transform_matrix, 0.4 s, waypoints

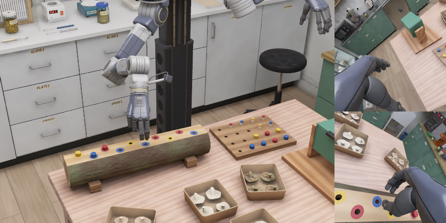R 551 -484 1021, 1 0 -100, 90 -44 1, 22, tips 15 28 125, 24 65 125, 7 65 125, -10 40 65, -22 40 57. L 458 319 1236, 0 0 -100, -100 0 0, 96, tips 15 12 123, 21 -106 124, 4 -106 125, -13 -107 122, -28 -104 102. Base. Camera 1801 -1053 1915, -76 40 -51, 47 88 -1
right matrix: 0.438 0.899 0.005 0.551 0.899 -0.438 -0.003 -0.484 -0.001 0.006 -1.000 1.021; gripper: 0.022; thumb: 0.015 0.028 0.125; index: 0.024 0.065 0.125; middle: 0.007 0.065 0.125; ring: -0.010 0.040 0.065; little: -0.022 0.040 0.057
left matrix: 0.001 -1.000 -0.002 0.458 -1.000 -0.001 0.002 0.319 -0.002 0.002 -1.000 1.236; gripper: 0.096; thumb: 0.015 0.012 0.123; index: 0.021 -0.106 0.124; middle: 0.004 -0.106 0.125; ring: -0.013 -0.107 0.122; little: -0.028 -0.104 0.102
base: 0.000 0.000 0.000

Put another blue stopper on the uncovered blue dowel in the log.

right matrix: 0.209 0.978 0.002 0.583 0.978 -0.209 0.000 -0.335 0.000 0.002 -1.000 1.018; ring: -0.010 0.040 0.066; little: -0.021 0.039 0.059
left matrix: 0.000 -1.000 -0.002 0.458 -1.000 0.000 0.001 0.319 -0.001 0.002 -1.000 1.237
